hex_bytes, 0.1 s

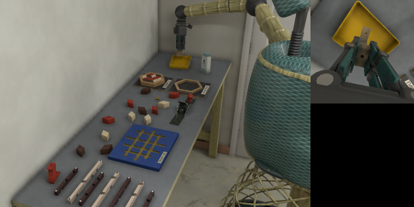R 162 837 2180, 0 100 0, 21 0 -98, 19. Base. Camera 957, 0 51 86, 100 1 0

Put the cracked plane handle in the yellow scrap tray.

800800800800800800FFF800800800
